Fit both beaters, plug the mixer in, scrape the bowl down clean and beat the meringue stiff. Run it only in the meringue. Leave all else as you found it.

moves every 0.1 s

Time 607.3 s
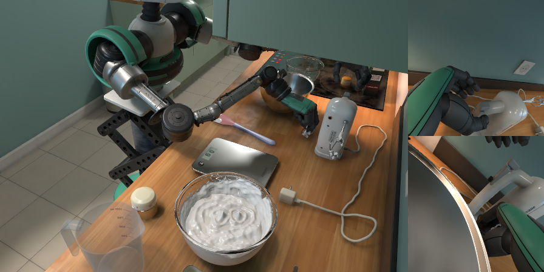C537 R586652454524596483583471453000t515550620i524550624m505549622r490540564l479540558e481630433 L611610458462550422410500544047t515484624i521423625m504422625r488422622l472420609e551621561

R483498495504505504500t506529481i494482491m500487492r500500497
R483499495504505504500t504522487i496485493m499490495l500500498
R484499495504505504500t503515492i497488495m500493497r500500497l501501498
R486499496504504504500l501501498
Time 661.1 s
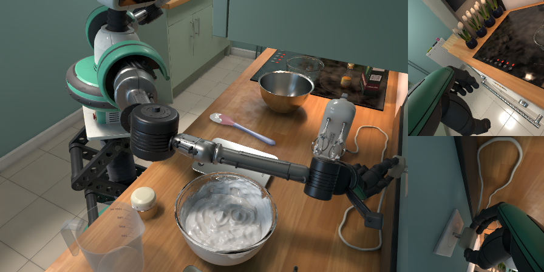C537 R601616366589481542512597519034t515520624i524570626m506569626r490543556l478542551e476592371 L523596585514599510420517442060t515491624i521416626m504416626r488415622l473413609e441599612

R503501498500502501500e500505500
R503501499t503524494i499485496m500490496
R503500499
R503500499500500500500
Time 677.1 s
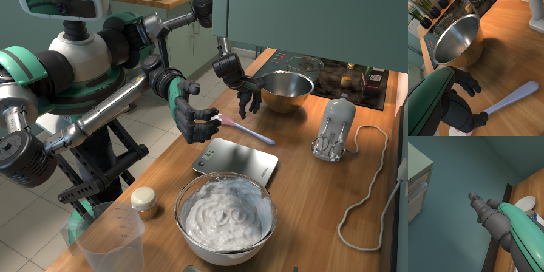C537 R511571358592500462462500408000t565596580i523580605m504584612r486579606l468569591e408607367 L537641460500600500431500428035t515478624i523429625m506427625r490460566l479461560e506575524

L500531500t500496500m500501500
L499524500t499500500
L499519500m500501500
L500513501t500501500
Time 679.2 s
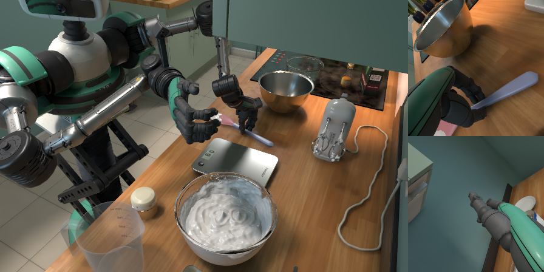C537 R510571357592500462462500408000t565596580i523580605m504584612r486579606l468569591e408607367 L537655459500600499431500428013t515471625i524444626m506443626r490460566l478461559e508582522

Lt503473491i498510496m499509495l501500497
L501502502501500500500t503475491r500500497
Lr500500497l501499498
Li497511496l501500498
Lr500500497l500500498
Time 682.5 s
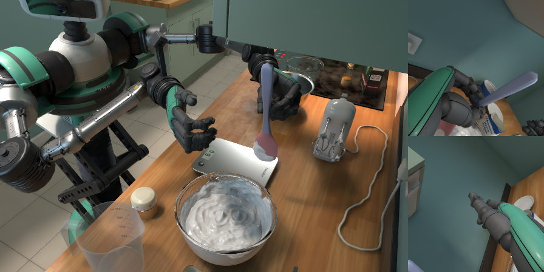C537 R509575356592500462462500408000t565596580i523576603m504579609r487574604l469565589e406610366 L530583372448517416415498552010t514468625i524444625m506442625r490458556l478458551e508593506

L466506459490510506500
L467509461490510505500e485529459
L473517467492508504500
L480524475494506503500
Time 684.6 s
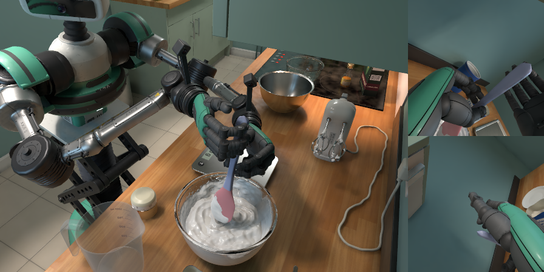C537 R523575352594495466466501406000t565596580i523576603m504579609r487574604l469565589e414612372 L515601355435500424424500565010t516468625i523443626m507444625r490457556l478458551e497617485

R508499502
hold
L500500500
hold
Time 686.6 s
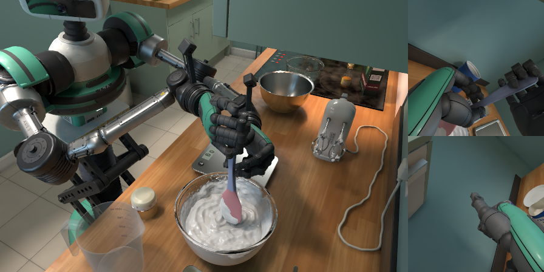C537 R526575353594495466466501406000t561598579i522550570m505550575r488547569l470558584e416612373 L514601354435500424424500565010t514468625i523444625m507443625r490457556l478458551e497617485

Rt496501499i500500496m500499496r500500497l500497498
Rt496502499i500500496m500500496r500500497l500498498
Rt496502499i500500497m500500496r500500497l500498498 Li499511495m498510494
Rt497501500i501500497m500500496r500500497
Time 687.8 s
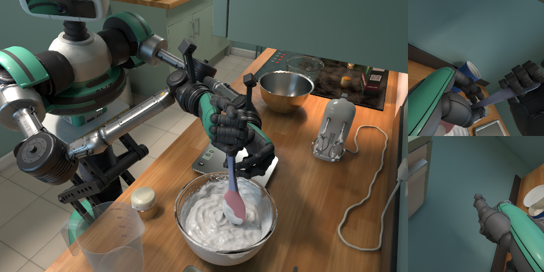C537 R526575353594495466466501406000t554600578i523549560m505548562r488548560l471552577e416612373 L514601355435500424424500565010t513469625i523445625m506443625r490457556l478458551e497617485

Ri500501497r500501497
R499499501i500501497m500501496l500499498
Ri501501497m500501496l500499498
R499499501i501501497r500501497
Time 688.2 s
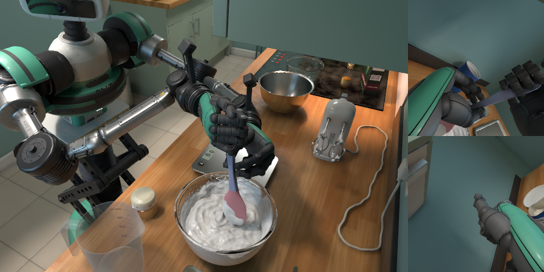C537 R526575353594495466466500406000t554600578i523548558m505547560r488547559l471551575e416612373 L514601355436500424424500564010t513469625i523445625m506443625r490457556l478458551e497617485

Ri501501497m500501496l500499498
Ri500501497
Rm500501496r499501497l500499498 Lt505481494i499507497m500507497
Lt502494498i500502499m500503499
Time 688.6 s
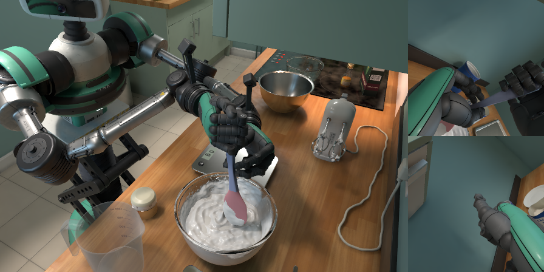C537 R525575353594495466466500406000t554600578i523547556m505546558r488546558l471550573e416612373 L514601355436500424424500564010t513469625i523446625m506443625r490457556l478458551e497617485

Rm500501496l500499498 Lt500501500i500499500m500499500
Rr500501497 Li500498501
Rm500502496l500499498 Lt500501500i500497501m500497501
Rm500502497r500501497 Lt500502500i500497500m500497500
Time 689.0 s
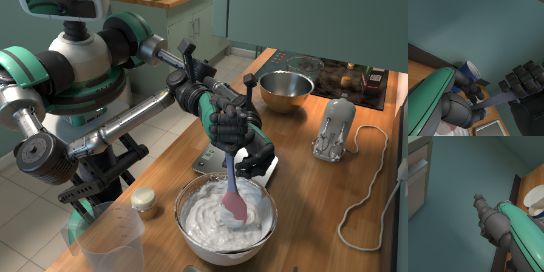C537 R525575353594495466466501406000t554600578i523547556m505545555r487546557l471549571e416612373 L514601355435500424424500565014t513471625i523444625m506442625r490457556l478458551e497617485

Rr500501497l500499498 Lt500505500i500492500m500494501r500501501l500501501
Rr500501497 Lt501509499i500487500m500489500r500500503l500502504
Rr500501497l500499498 Lt502509499i500488500m500490500r500502506l500501503
Rr500501497 Lt502505499i500492500m500493500r500501504l501502503
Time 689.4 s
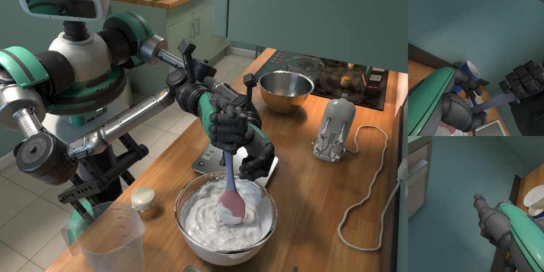C537 R525575353594495466466501406000t554600578i523547556m505545554r488545555l471548569e416612373 L514601355435500424424500565032t514479624i523432625m506432625r490458559l478460554e497617485

Rr500501497l500499498 Lt501499500r500503504l501501504
Rr500501497 Lr500502503l501501504
Rr500501497 L501499502r500501503l500499503
Rl500500498 L505499507t500498500r500500502l500500502
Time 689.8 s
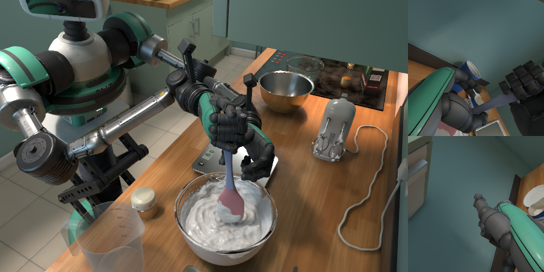C537 R525575353594495466466501406000t554600578i523546556m505545553r488544553l471546568e416612373 L515601355435500424424500565035t515479624i523429625m506429625r490461564l479461558e497617485

Rr500501497 L511500514r500500502
Rl500500498 L516500522500501500500r500500502
L517501528502502500500
Rr500501497l500500498 L510505533509506501500e515492527
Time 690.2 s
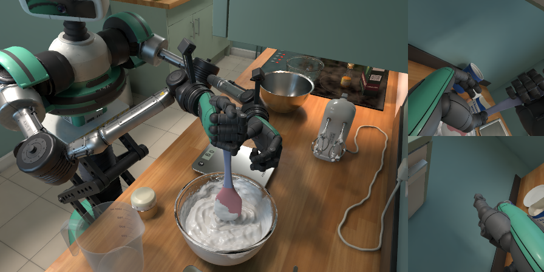C537 R525575353594495466466501406000t554600578i523546556m505545553r488544552l471546566e416612373 L521601363434501424424499565034t515478624i523429625m506429625r490460566l479461559e501619492

L502509537515510501500e516484530
Rl500500498 L497511538517512501500e514483525
Rr499501497 L495512536518513501500
Rl500500498 L495512535519513501500
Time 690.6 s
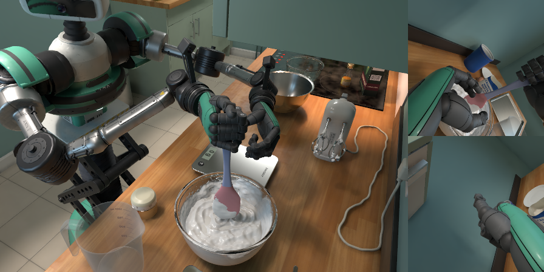C537 R525575353594495466466501406000t554600578i523546556m505545553r488543551l471545564e416612373 L520607380423517438436481574034t515478624i523429625m506429625r490460566l479461559e506612504

L495511534518513501500
Rr500502497l500500498 L495510529515512501500
L496508523512509500500
Rl500500498 L497504512507505500500
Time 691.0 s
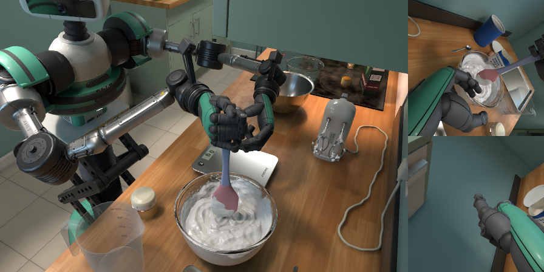C537 R525575353594495466466501406000t554600578i523546556m505545553r487543550l471544562e416612373 L518612393415528456448463577034t515478624i523429625m506429625r490460566l479461559e508608507

Rr500502497 L499501504
hold
Rl500500498 L500499500
Rr500502497
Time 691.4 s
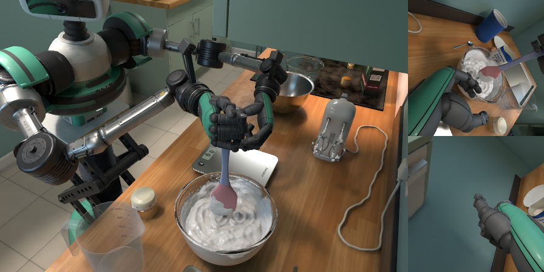C537 R525575353594495466466501406000t554600578i523546556m505544553r488543549l471543561e416612373 L518612394414529458449461577034t515478624i523429625m506429625r490460566l479461559e508607507

hold
R499501495l500500498
R499504484501499501500r500502497
R498507472502499502500
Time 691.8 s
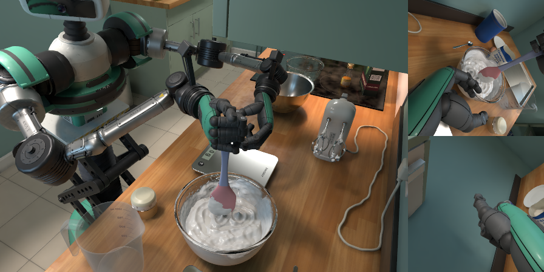C537 R525576350594496466466501406000t554600578i523546556m505544553r488543548l471542559e415612372 L518612394414529458449461577034t515478624i523429625m506429625r490460566l479461559e508607507

R497509463503499503500l500500498e487499491
R496510459503498503500e486498490
R496509460502498503500e487498492
R495506467502499502500l500500498e489498494
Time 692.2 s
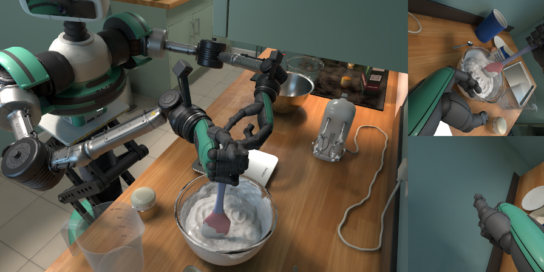C537 R524581333595501468468503405000t554600578i523547556m505544553r488542547l471541558e410612368 L518612394414529458449461577034t515478624i523429625m506429625r490460566l479461559e508607507

R494502476
R500501484500500501500
R511500490500500502500l500500498
R521500497500500503500
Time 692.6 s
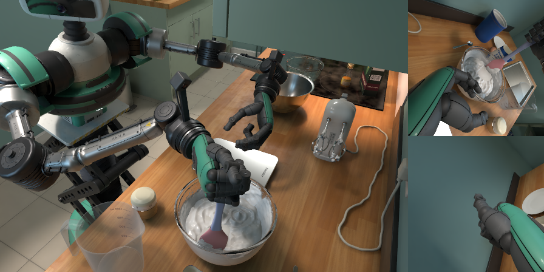C537 R525582325595503469469504405000t554600578i523547556m505544553r488542547l472541557e410611368 L518612394414529458449461577034t515478624i523429625m506429625r490460566l479461559e508607507

R528500503500500503500
R531500509500500503500l500500498
R531500513499500503500
R529500517499501503500
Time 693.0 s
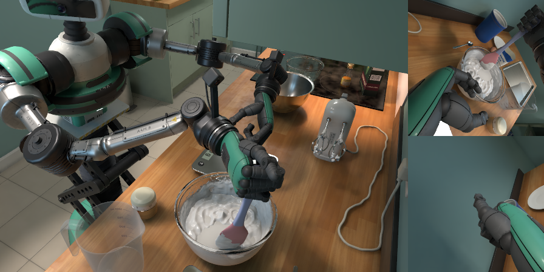C537 R538583327595507469469502405000t554600578i523547556m505544553r488542547l472540555e422607376 L518612394414529458449461577034t515478624i523429625m506429625r490460566l479461559e508607507

R526500519499501503500l500500498e524486523
R524499523499500502500e521487522
R521499525499500502500e519491522
R517500528499500501500l500500498e515495519
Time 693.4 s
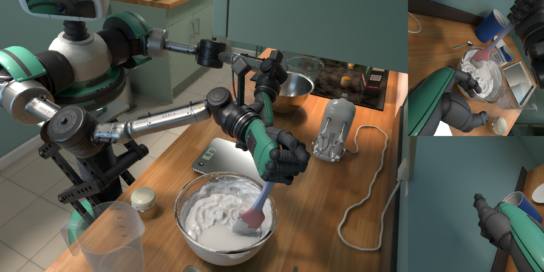C537 R549583337595510469469500405000t554600578i523547556m505544553r488542547l472540554e431602386 L518612394414529458449461577034t515478624i523429625m506429625r490460566l479461559e508607507

R514499530498500501500
R510499532498500500500
R506499533498500499500l500500498
R502499533497500499500
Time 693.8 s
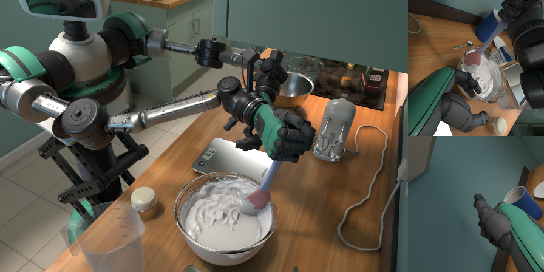C537 R554583350595509469469497405000t554600578i523547556m505544553r488542547l472539552e436602392 L518612394414529458449461577034t515478624i523429625m506429625r490460566l479461559e508607507

R499500534497500500500
R495499533497500499500l500501499
R492499533497500498500e498506497
R488499532498500497500l500501499
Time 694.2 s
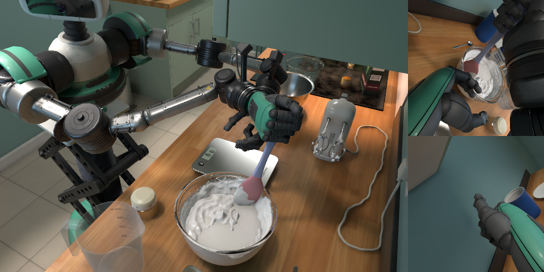C537 R552583364595506468469491405000t554600578i523546556m505544552r488542547l472540551e435605391 L518612394414529458449461577034t515478624i523429625m506429625r490460566l479461559e508607507

R485499531499500497500
R480499526499500497500l499500498
R475499521499500497500
R471499515500500496500l500501498e486509484
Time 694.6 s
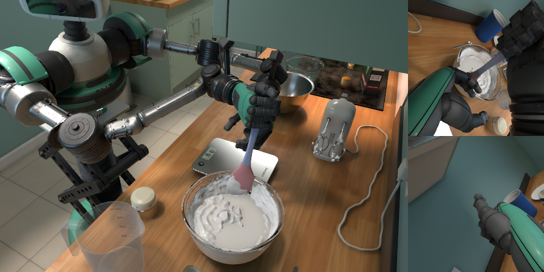C537 R544582376595502469469488406000t554600578i523546556m505544552r488542547l471541550e432610387 L518612394414529458449461577034t515478624i523429625m506429625r490460566l479461559e508607507

R468499509501500496500e483507482
R467499503501500497500l500501499
R466499498502500497500e481517485
R467499494502501497500e481520487
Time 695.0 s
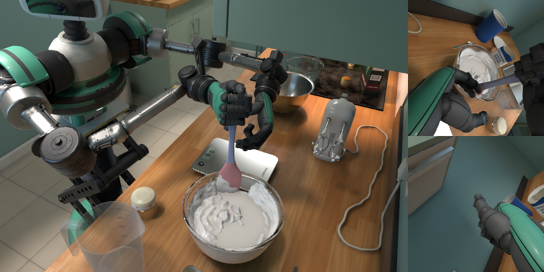C537 R530581378595495470469489405000t554600578i523546555m505544552r488542547l471542550e423615379 L518612394414529458449461577034t515478624i523429625m506429625r490460566l479461559e508607507

R468499490502501497500
R469498485502501498500
R471498482502500498500
R474498479502500499500
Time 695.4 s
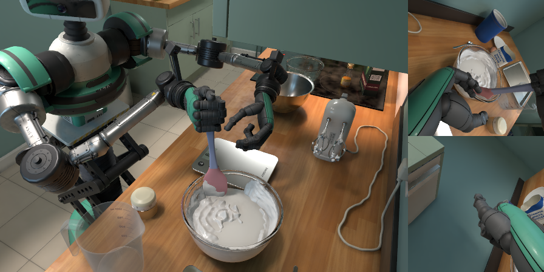C537 R517580372595490469469492405000t554600578i523546556m505544552r488542547l471542550e413620373 L518612394414529458449461577034t515478624i523429625m506429625r490460566l479461559e508607507

R476499476502501500500
R479499474502501500500e477509491
R482500472502500501500
R485500469502500502500
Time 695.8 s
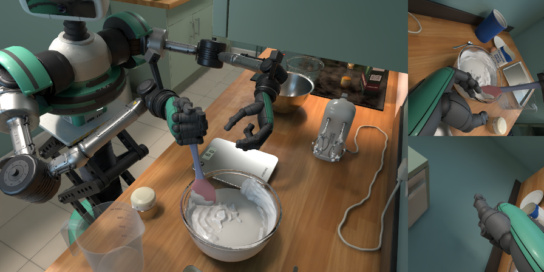C537 R508580361594489469468495405000t554600578i523546556m505544552r488542547l472541550e403624369 L518612394414529458449461577034t515478624i523429625m506429625r490460566l479461559e508607507

R489500468503500502500l499501498
R494500467503500502500
R498500466503500503500e488493493
R502500466503499503500e490491493
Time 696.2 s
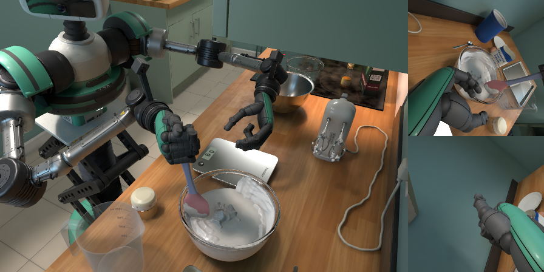C537 R505580347594490468468500405000t554600578i523546556m505544552r488542547l471541550e396623366 L518612394414529458449461577034t515478624i523429625m506429625r490460566l479461559e508607507

R506499467502496503500
R512500471502489504500l500502498
R518500478501480504500
R522501485499474503500
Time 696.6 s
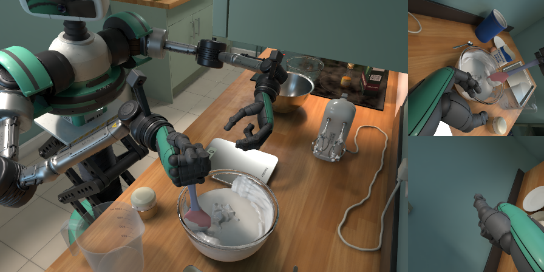C537 R510581335598494483483504401000t554600578i523546556m505544553r488542547l472540549e393621364 L518612394414529458449461577034t515478624i523429625m506429625r490460566l479461559e508607507

R524500490499472503500e490483492
R524500494499473503500l499502498e496477493
R523500497499475502500e501475495
R522500500499477502500e504468496
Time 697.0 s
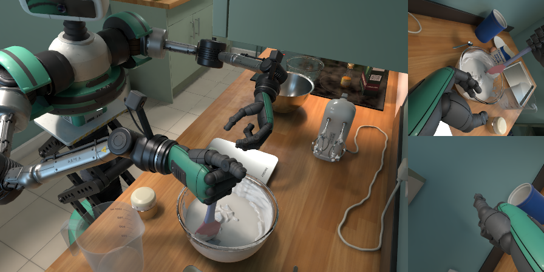C537 R521581334598496522522505403000t554600578i523546556m505544553r488542547l472540548e392613362 L518612394414529458449461577034t515478624i523429625m506429625r490460566l479461559e508607507

R516499501498483502500e504467496
R509497500498489501500e503472498
R507501502498491501500e504477499
R507499503498492501500e505478501
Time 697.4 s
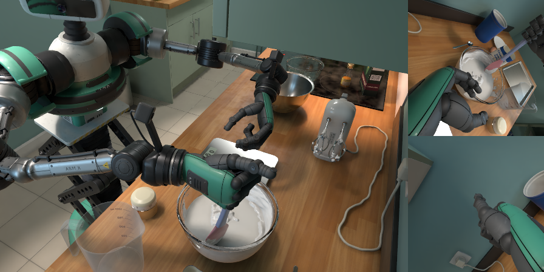C537 R526581336591496540540505409000t554600578i523546556m505544553r488542547l472540547e394602361 L518612394414529458449461577034t515478624i523429625m506429625r490460566l479461559e508607507

R505499500498494500500e505483501
Re502491501
hold
hold
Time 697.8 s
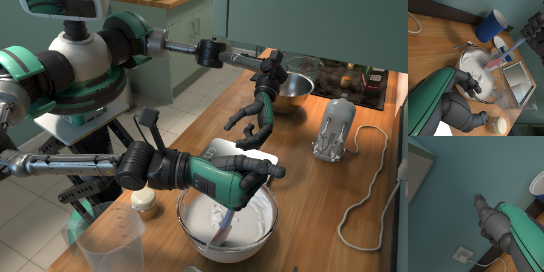C537 R528581335589496544545504411000t554600578i523546556m505544553r488542547l472540547e395597361 L518612394414529458449461577034t515478624i523429625m506429625r490460566l479461559e508607507

R499499501
hold
hold
R499498507
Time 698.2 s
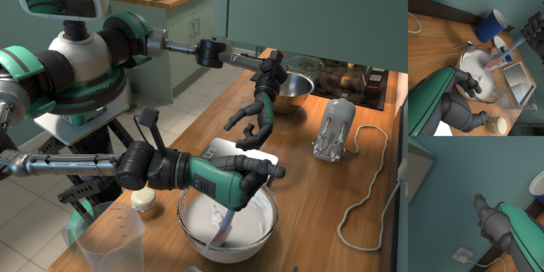C537 R528581335590496544545504411000t554600578i523546556m505544553r488542547l472540547e395597361 L518612394414529458449461577034t515478624i523429625m506429625r490460566l479461559e508607507

R499497514499501501500
R500499515498503502500
R500497510498506501500e499507499
R500496506499508500500e500510500
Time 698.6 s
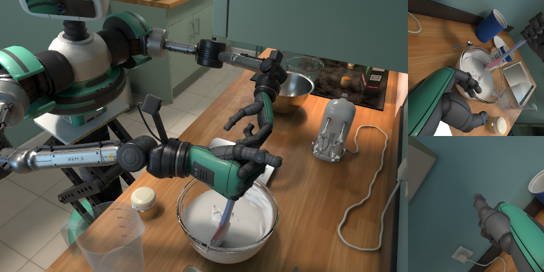C537 R528580340592498540540504409000t554600578i523546556m505544553r488542546l471542547e394598361 L518612394414529458449461577034t515478624i523429625m506429625r490460566l479461559e508607507

R499495505499509499500
R499495505499511499500l500501499
R499495504499515500500
R499493504499518500500
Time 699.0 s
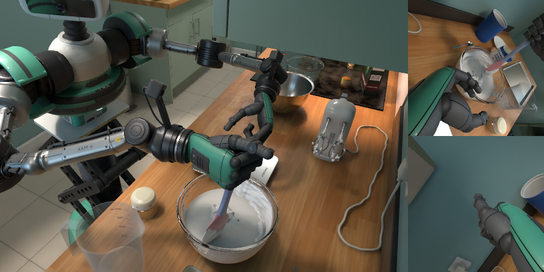C537 R528578341597498524524503403000t554600578i523546556m505544553r488542546l471541546e396605362 L518612394414529458449461577034t515478624i523429625m506429625r490460566l479461559e508607507

R499494504499519500500
R500495504498520501500e517502507
R500494504498520501500e520498508
R500494505499519500500e524501511
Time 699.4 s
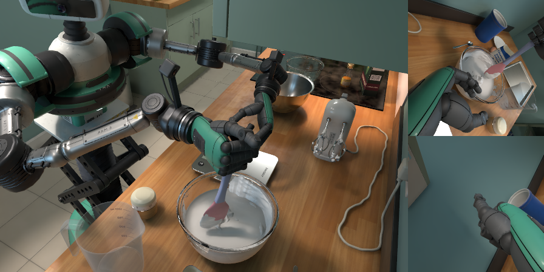C537 R528576341600499495495501400000t554600578i523546556m505544553r488542546l471541546e403607364 L518612394414529458449461577034t515478624i523429625m506429625r490460566l479461559e508607507

R501495505499519500500e526504514
R501495505499517501500e526505515
R501496504499513501500e522504514
R501498502500508501500
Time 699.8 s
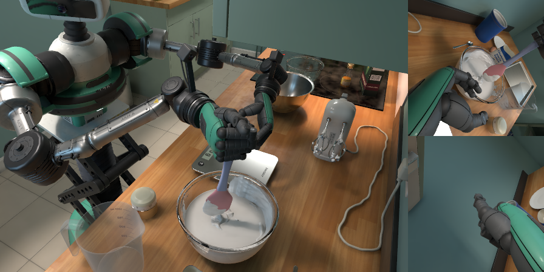C537 R528575342596500471471500404000t554600578i523546556m505544553r488542546l471541546e413609370 L518612394414529458449461577034t515478624i523429625m506429625r490460566l479461559e508607507

R500499501500504500500
hold
hold
hold
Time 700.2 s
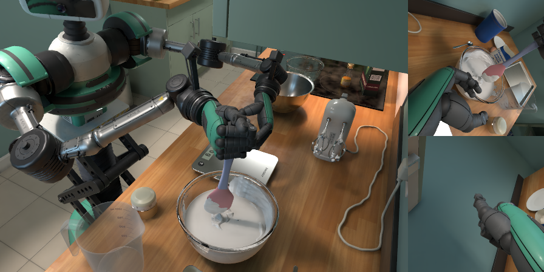C537 R528574342595500468468500405000t554600578i523546556m505544553r488542546l471541546e415609371 L518612394414529458449461577034t515478624i523429625m506429625r490460566l479461559e508607507

hold
hold
R500499500
hold
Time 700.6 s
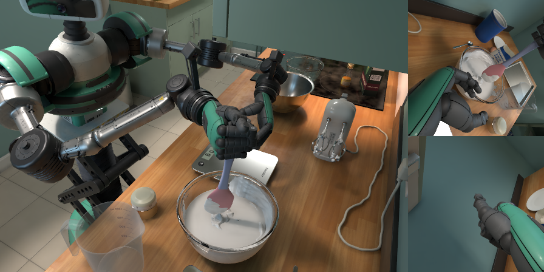C537 R528574342595500468468500405000t554600578i523546556m505544553r488542546l471541546e415609371 L518612394414529458449461577034t515478624i523429625m506429625r490460566l479461559e508607507

R500500500
hold
hold
R493502508498501499500
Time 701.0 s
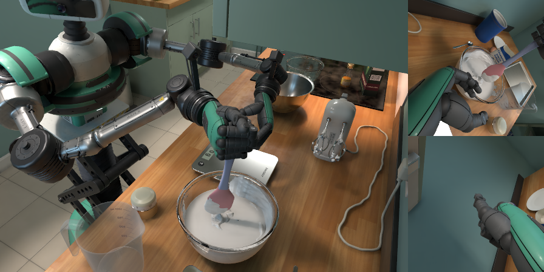C537 R528575342595500468468500405000t554600578i523546556m505544553r488542546l471541546e415609371 L518612394414529458449461577034t515478624i523429625m506429625r490460566l479461559e508607507

R485505517495503498500
R479509524493504496500e491520498
R475510528492505495500e491523499
R475509526493505496500e491522500
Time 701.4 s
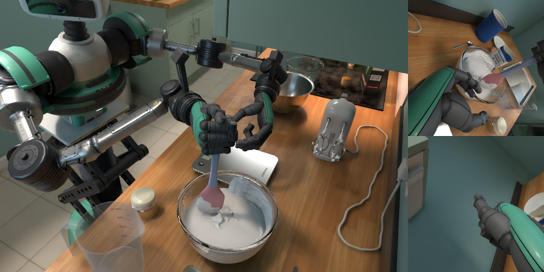C537 R520578351593492463463493407000t554600578i523546556m505544553r488542546l471541546e411616370 L518612394414529458449461577034t515478624i523429625m506429625r490460566l479461559e508607507

R477506522494503497500e492522502
R479503516496502498500l499501499
R481501511
R483500508
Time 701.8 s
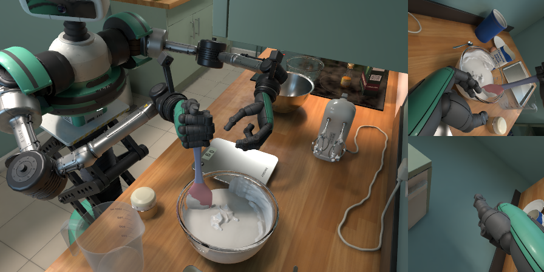C537 R511579359591487461460488409000t554600578i523546556m505544553r488542546l471541546e408622370 L518612394414529458449461577034t515478624i523429625m506429625r490460566l479461559e508607507

R484500505500500500500l500501499
R487501492499498501500
R490500476498497502500
R494500468498496502500e475495488
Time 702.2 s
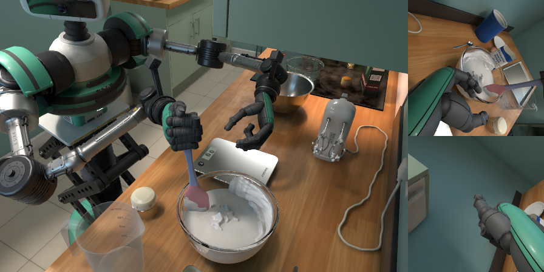C537 R506579355592486463461487409000t554600578i523546556m505544553r488542546l471541547e401624368 L518612394414529458449461577034t515478624i523429625m506429625r490460566l479461559e508607507

R499500467499495502500e478493489
R504499467499495503500e485496494
R508499468500495503500e493503499
R512499470500495502500
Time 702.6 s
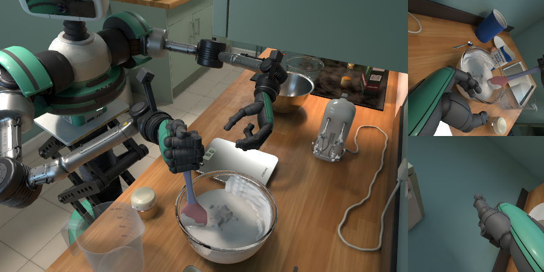C537 R507579342594486470468487406000t554600578i523546556m505545553r488542547l472540546e395623365 L518612394414529458449461577034t515478624i523429625m506429625r490460566l479461559e508607507

R516501472500494503500
R520499474500494503500e510500503
R523499477500495503500l499502499e516501506
R526500481500496503500l499502499e518495506
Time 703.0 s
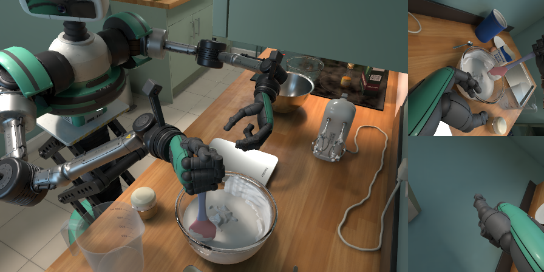C537 R516580331597489477475488404000t554600578i523546556m505545553r488542547l472540546e400623367 L518612394414529458449461577034t515478624i523429625m506429625r490460566l479461559e508607507

R528499485499496503500
R529499493499495503500
R530499500499495503500l499502499
R531499506499496502500
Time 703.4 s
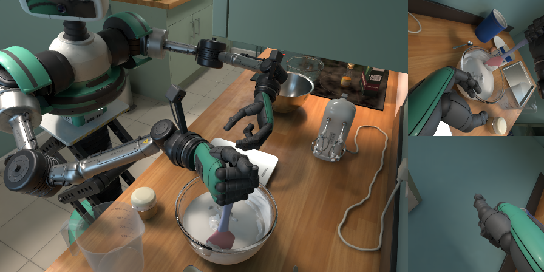C537 R528580327598493483482487402000t554600578i523546556m505545553r488542546l471540545e409619370 L518612394414529458449461577034t515478624i523429625m506429625r490460566l479461559e508607507

R530500511499496502500
R528500516499496502500e519490511
R525499519499496502500l500501499
R523499521499495502500
